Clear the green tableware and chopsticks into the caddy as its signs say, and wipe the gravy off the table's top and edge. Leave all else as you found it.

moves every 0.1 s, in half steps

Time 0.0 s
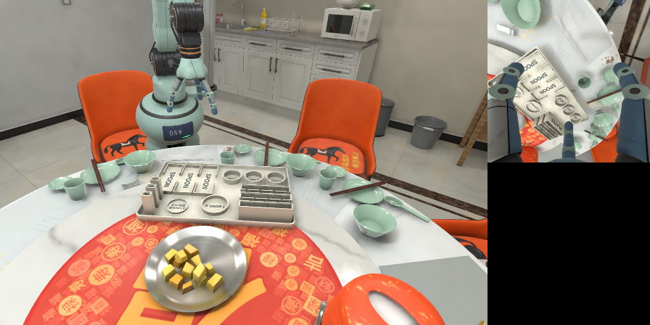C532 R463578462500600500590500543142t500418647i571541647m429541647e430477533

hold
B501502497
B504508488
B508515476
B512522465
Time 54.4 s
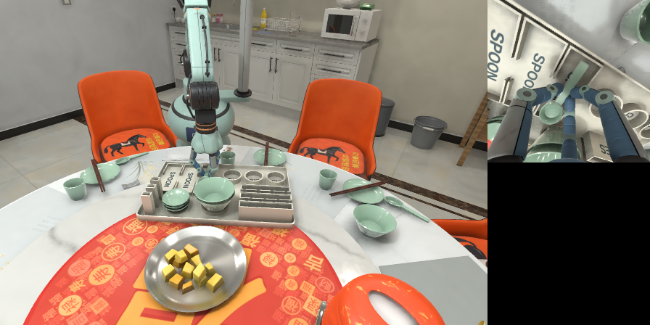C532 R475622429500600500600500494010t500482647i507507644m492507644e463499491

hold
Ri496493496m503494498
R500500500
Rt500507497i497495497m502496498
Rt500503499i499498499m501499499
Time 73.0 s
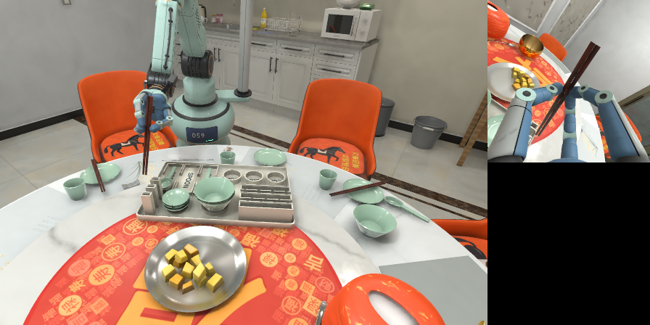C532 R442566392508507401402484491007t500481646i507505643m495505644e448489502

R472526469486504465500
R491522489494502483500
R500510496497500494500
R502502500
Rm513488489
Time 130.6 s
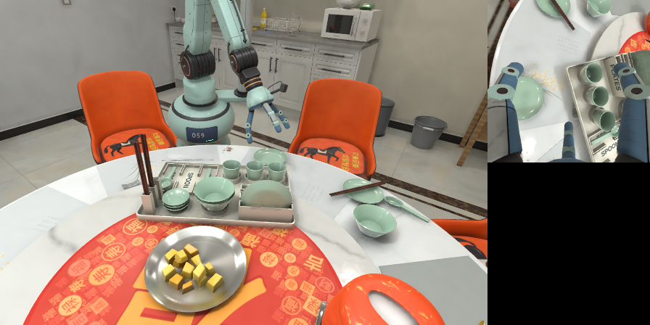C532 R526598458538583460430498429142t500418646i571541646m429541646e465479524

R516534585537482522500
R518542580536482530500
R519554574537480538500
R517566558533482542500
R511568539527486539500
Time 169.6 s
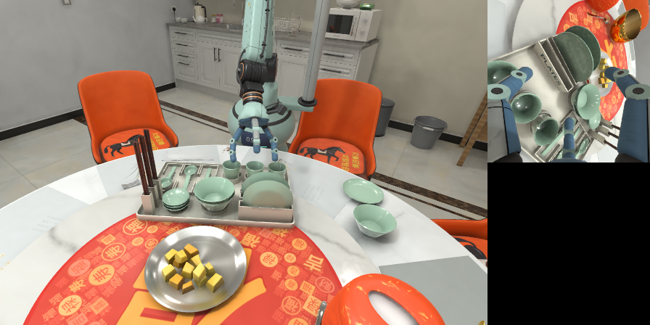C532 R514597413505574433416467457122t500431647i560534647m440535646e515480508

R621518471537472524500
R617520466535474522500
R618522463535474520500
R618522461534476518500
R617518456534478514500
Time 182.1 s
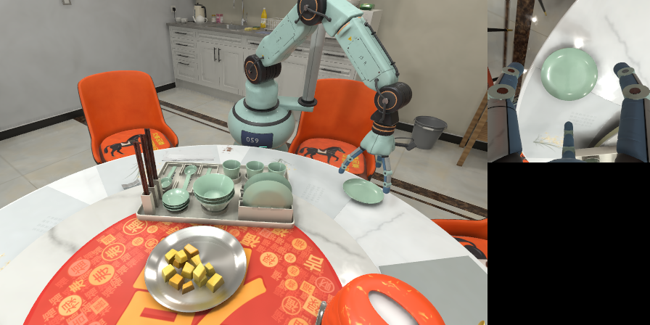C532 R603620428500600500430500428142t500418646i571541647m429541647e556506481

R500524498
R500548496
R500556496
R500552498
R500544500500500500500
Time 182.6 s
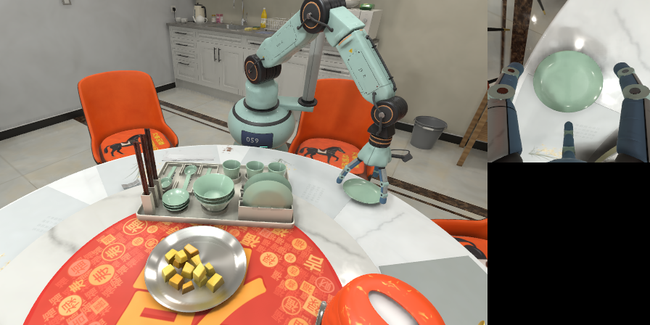C532 R603631427500600500431500428142t500418646i571541647m429541647e559512477

R500536500
R500522500
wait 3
Rt500505500i496497500m505498500
hold
Rt500505500i496498500m504498500
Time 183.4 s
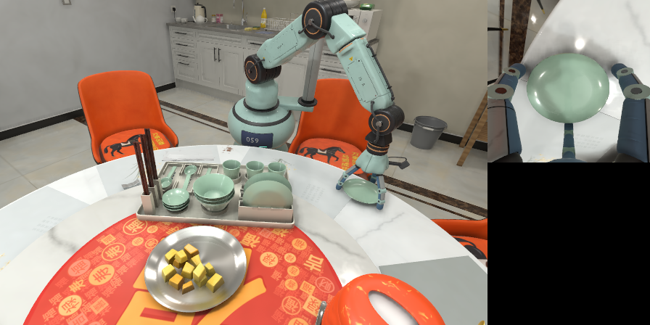C532 R603636427500600500431500428138t500423647i567538647m434539647e560515476

Rt500504500i496498500m504498500
Ri496498500m504497500
Rt500503500i497498500m504498500
Rt500503500i497498500m504498500
Rt500503500i497498500m504498500
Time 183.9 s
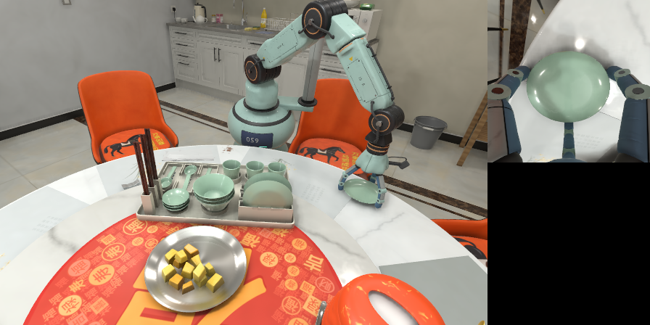C532 R603636427500600500431500428126t500428647i561535647m439535647e560515476

Rt500503500i497498500m504498500
Rt500499500i500500499m500499500
Rt500505501i493496501m507496501
Rt500511502i485492502m514491502
Rt500515502i481489502m519489502
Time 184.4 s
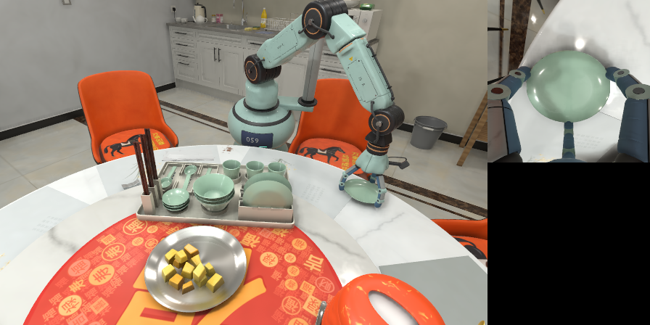C532 R603636427500600500431500428122t500429647i560534647m441534647e560515476

hold
R500486500
R500464500496500498500
R490444499486500488500
R469430494475500475500
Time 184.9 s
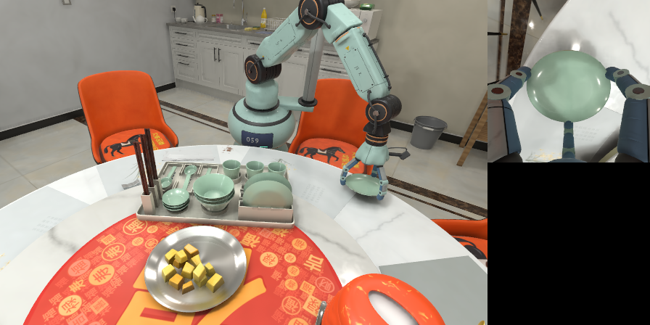C532 R602627427507600493431499428121t500430647i559534647m442533647e557509479

R442426487466504470500
R417432482462510470500
R404442475463514474500
R398446472463516480500
R398450472462518484500
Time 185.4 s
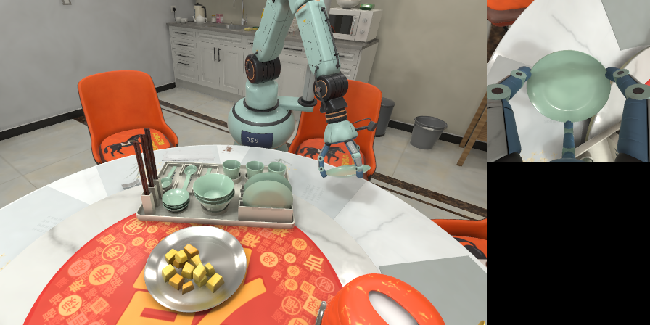C532 R581611420526588461424494436121t500430647i559534647m442533647e536489493

R396454470458518489500
R395458468455518491500
R393458469451520496500
R398460470452520500500i482488502m517491502
R398460470454522504500
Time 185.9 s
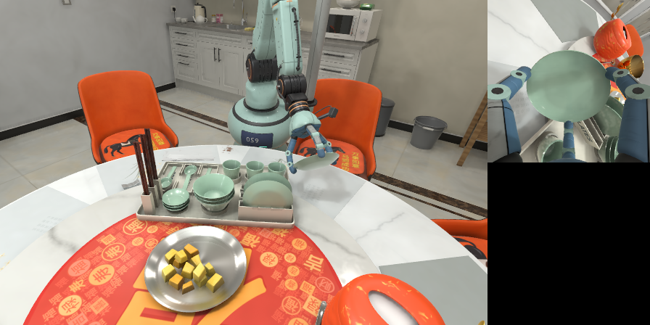C532 R553599411523561424413478456121t500430647i559534647m442533647e525485499

R397462468454522506500
R397466466455522510500
R397476466455524513500
R406492469456524517500
R427508477462518517500
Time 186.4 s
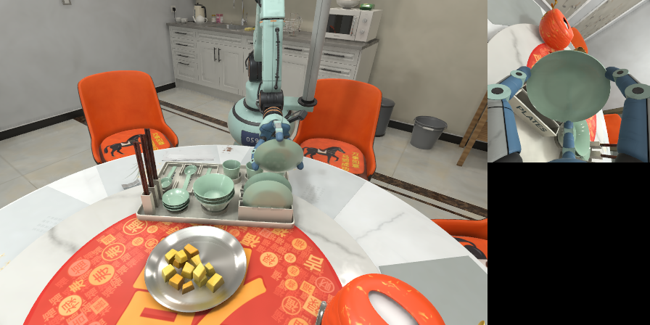C532 R523591401499522403411456491121t500430647i559533647m442533647e520491488

R458524485474512515500
R481526492485508510500
R496514498493504505500
R500504500
hold
hold
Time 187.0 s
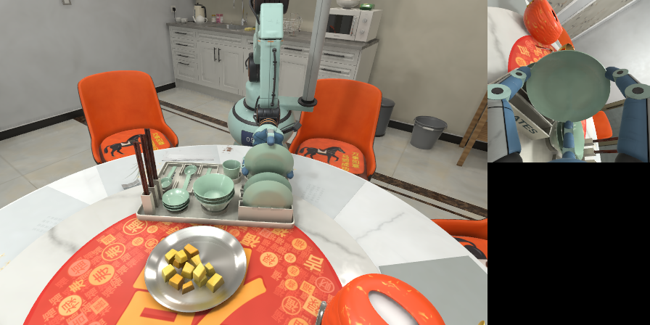C532 R519594400494512401413450499121t500430647i559533647m442533647e519501477

hold
R498512500
R498526500
R498532502
R498530502
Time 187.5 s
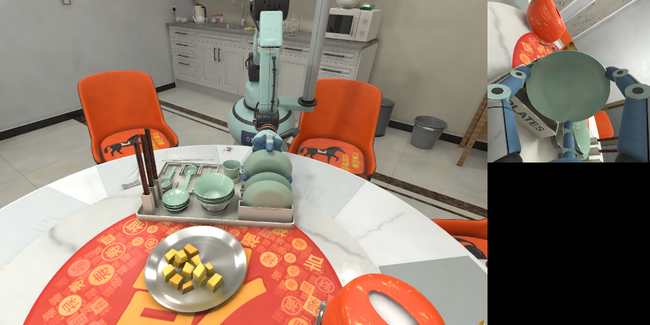C532 R518600400494513401413450499121t500430647i559533647m442533647e519505474

R498526504
R499522506
R498512504
hold
hold
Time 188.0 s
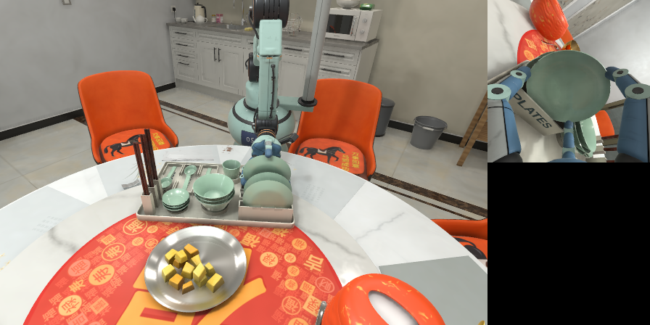C532 R518603401494512401413450499121t500430647i559533647m442533647e519509470

hold
hold
hold
hold
hold
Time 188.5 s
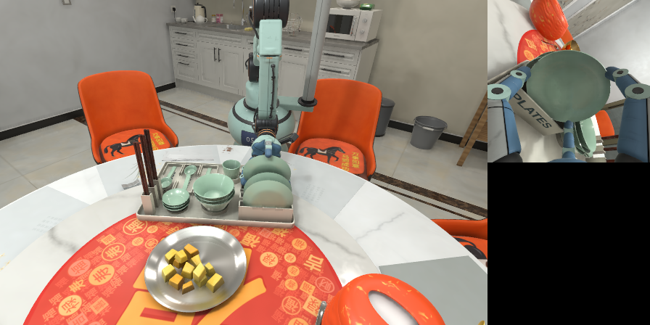C532 R518603401494512401413450499121t500430647i559533647m442533647e519509470

hold
hold
hold
hold
hold
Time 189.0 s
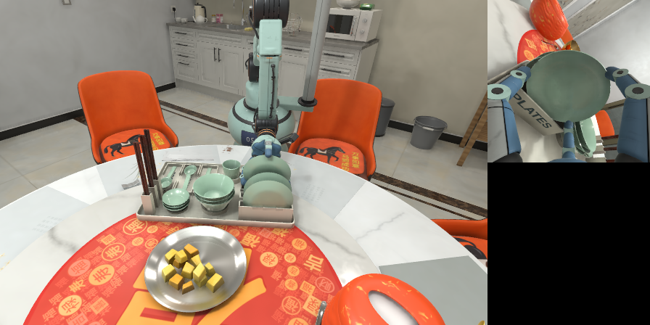C532 R518603401494512401413450499121t500430647i559533647m442533647e519509470

hold
hold
hold
hold
hold
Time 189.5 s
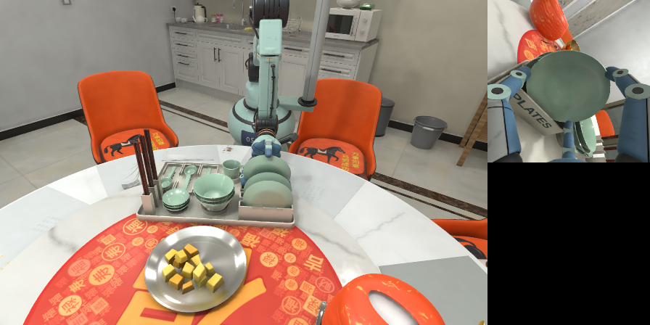C532 R518603401494512401413450499121t500430647i559533647m442533647e519509470

Rt500510501i487492502m512493501
R500498500t500503501i496498501m503498501
Rt500499500i501501500m499501500
R500496500t500497500i503502500m497502500
Rt500495500i505503500m496503500
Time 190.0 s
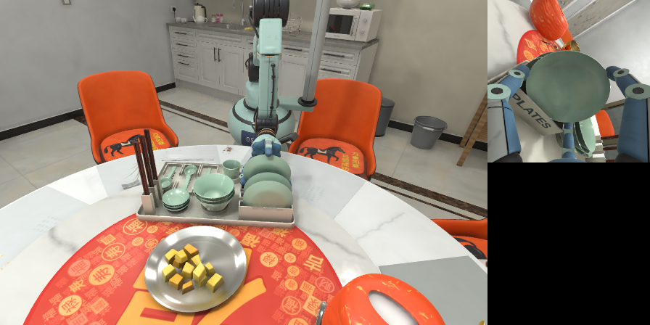C532 R518603401494513401413450499127t500426647i562535647m439535647e519508470

Rt500489500i511506500m489507500
R500498500t500495501i508505500m488508499
Rt500496499m494504499
R500498500i501501500
R500496500t500501500m503498501
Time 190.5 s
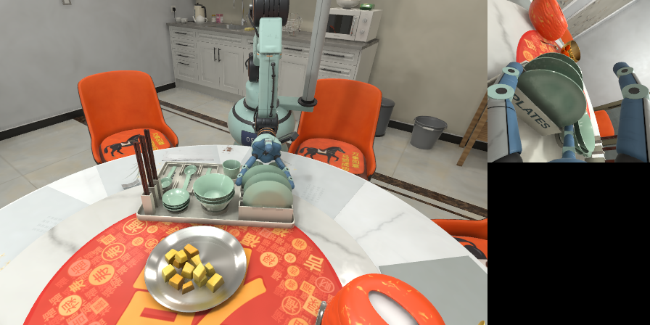C532 R518602401494513401413450499142t500417646i571540647m427542646e519508471

Rm503498501
R500496504
R502490520
R504482534m502498501
R504472530
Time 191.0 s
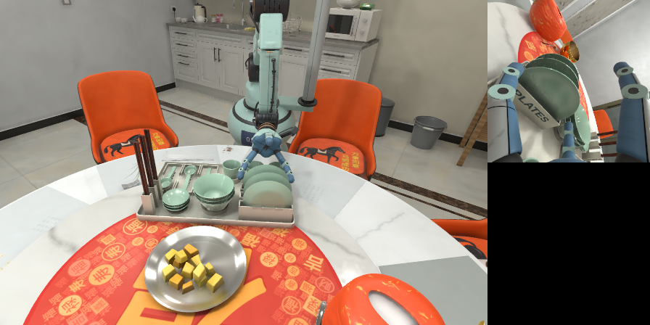C532 R518599405494513401413450499142t500418647i571541647m430540647e519505473

R502466516m500500501
R501476506m499501500
hold
hold
R500500498
Rt500505500i494497500m505497500
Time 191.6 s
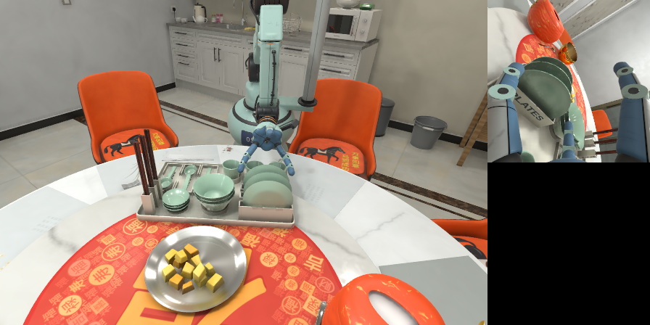C532 R519595407494513401413450499142t500419647i571540647m429541647e519501477

R500498500t500512500i489494500m511494500
R500496500
R500494500t500509499i491495499m508495499
R500492500t500506499i491495499m509495499
R500490500t500505500i490495500m509495500
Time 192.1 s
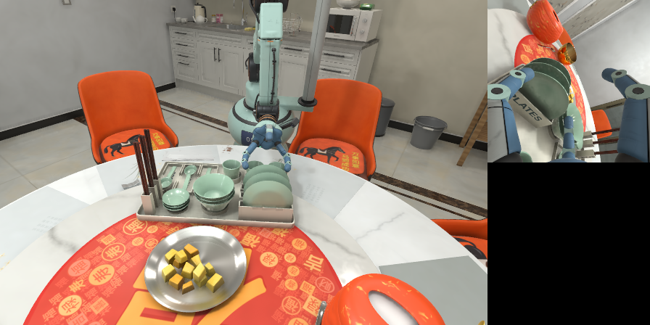C532 R519594407494513401413450499112t500434646i555531647m445532647e519500478

R500490500t500506500i490494500m510494500
R500490500t500507500i489494500m510494500
R500490500t500508500i490494500m510494500
R500488500t500508500i490494500m510494500
R500486498t500508500i490494500m510494500
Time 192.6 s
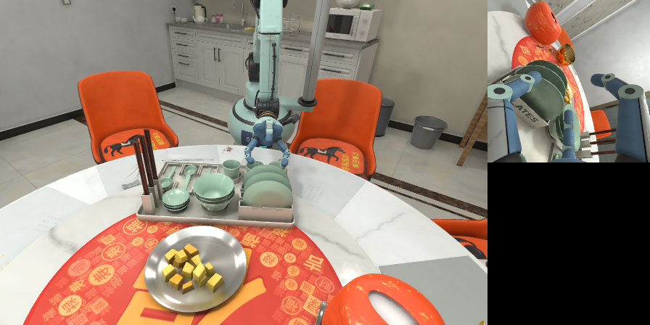C532 R519591407494512401413450499081t500446646i539523647m460523647e519497481

R500486498t500508500i490494500m510494500
R500484498t500508500i491495500m510494500
R500482498t500512500i495498500m505498500
R500482498t500512500i496498500m504498500
R500482498t500511500i498499500
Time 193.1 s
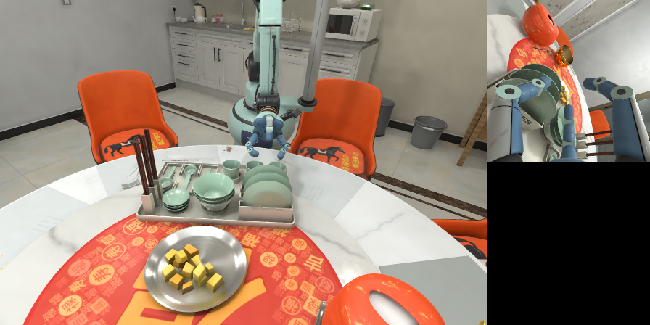C532 R518586406494513401413450499055t500462647i529517647m470517647e519493485

R500482496t500502500i494496499m507496499
R500482496t500504500i500499500m501499500
R499480494t500505499i495497498m505497498
R499482494t500503500i502501500m498501500
R499484494
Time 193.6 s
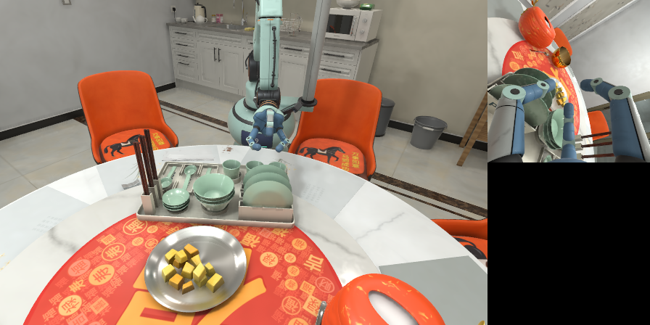C532 R518581405494513401413450499045t500468646i526514646m475515646e519490490

R499486492i503502501
R499486492
R499488492
R501490492
R501490492
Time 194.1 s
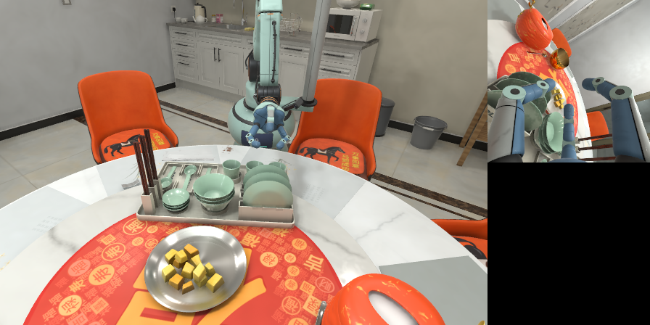C532 R518578402494512401413450499049t500467646i528516646m472516646e519488493

R499492492
R499498492
R499502494
R500504496
R500506498
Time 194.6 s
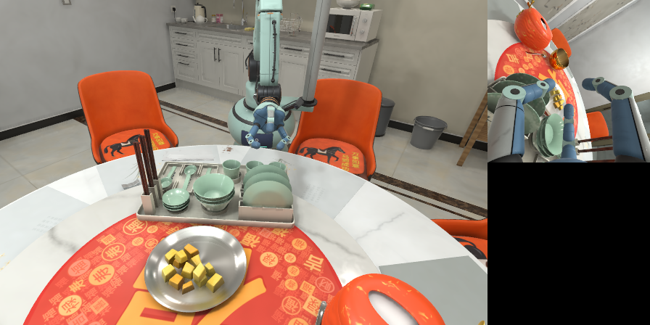C532 R518578401494513401413450499049t500467646i528516646m472516646e519488493

R500506498
R500504498
R500502500
hold
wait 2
B500498501
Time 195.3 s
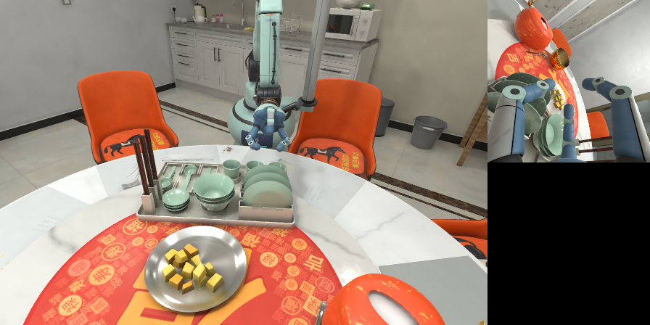C532 R518578401494513401413450499049t500467646i528516646m472516646e519489492

B499493505
B497485511
B496478517
B495473521
B495469523
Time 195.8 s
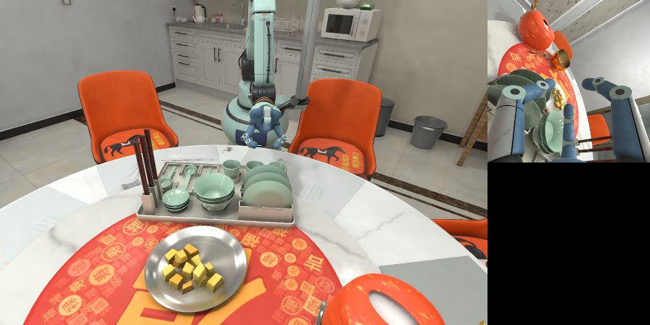C532 R516578404498513401414450495049t500467646i528516646m472516646e512489495

B494468524
B494469524
B495471522
B496475519
B497482514
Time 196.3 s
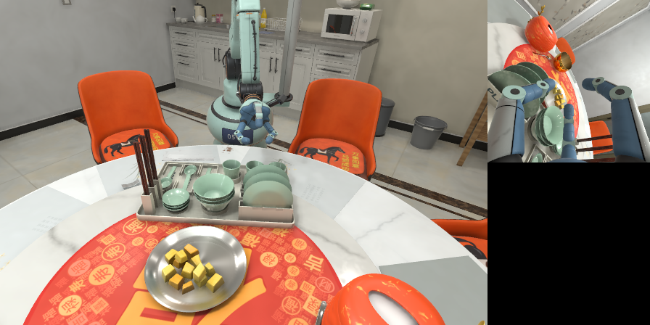C532 R511578410507512401414450488049t500467646i528516646m472516646e500489500

B498490508
B498497502
B492500500
B481498501
B469496503
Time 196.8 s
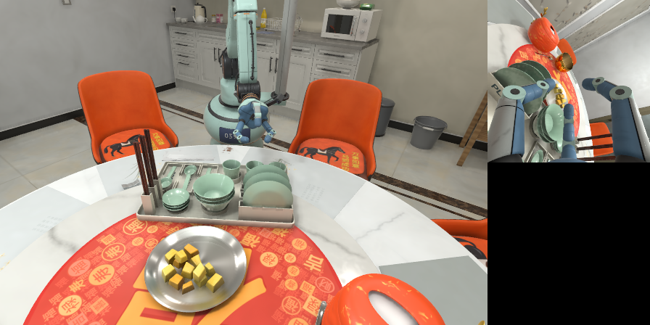C532 R511579412508513401414450486049t500467646i528516646m472516646e498489504

B459494504
B451492505
B445491505
B439491505
B435491506
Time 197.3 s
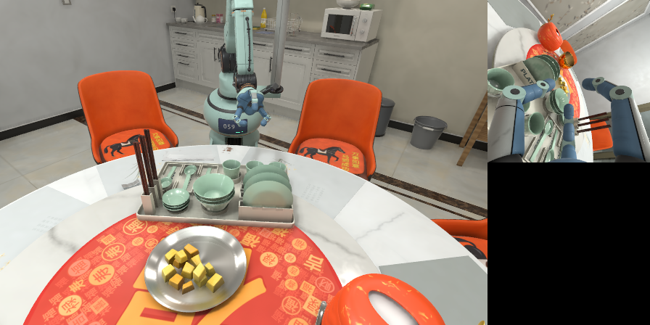C532 R510579441510513401415450485049t500467647i528516646m472516646e496489532

B435491506
B436491506
B439491505
B445492505
B451493505
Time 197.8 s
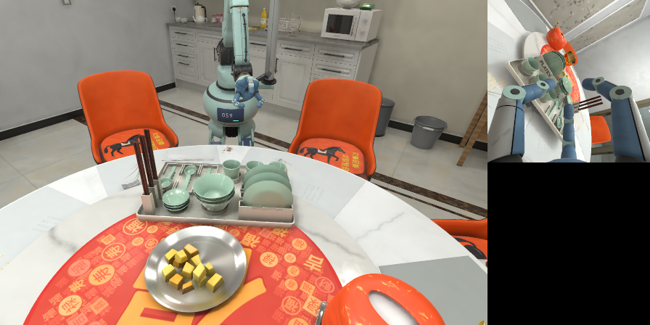C532 R508578477512512401415450483049t500467646i528516646m472516646e492489566

B459494504
B469495503
B480497502
B492499501
hold
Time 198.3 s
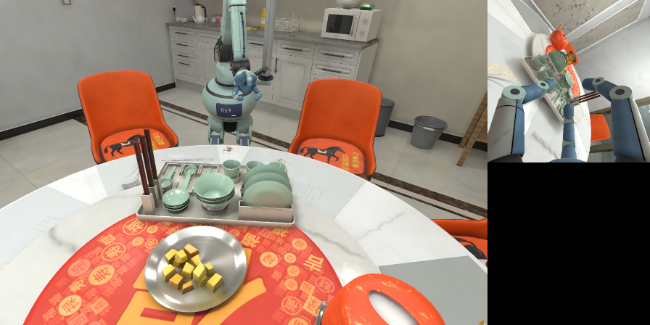C532 R507578492513512402415450482049t500467646i528516646m472516646e490489581

hold
hold
hold
hold
hold
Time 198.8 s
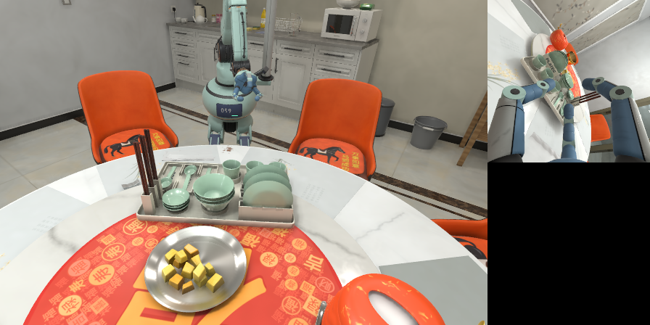C532 R508578491513513402415450482049t500467646i528516646m472516646e490489581

R494496499510502497500
R484494498520504496500
R467502496532506494500
R449516492543510493500
R434530490549516492500
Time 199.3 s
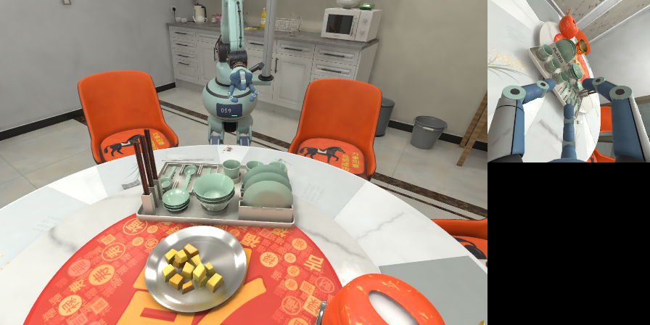C532 R501580490510533406412458476049t500467647i528516647m472516646e487483591

R424542487549520492500
R418550486549522492500
R412556487551524492500
R416556488549524490500
R420556486549524490500
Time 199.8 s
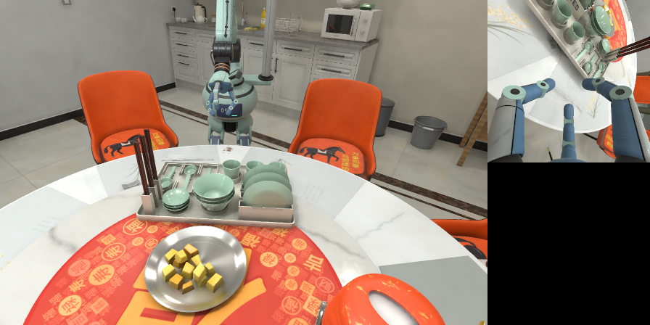C532 R478594487497572430405477480049t500467647i528516647m472516646e482484588

R416558486549524490500
R410562485549524490500
R414562486549524488500
R422560487549524488500
R434554488547522488500
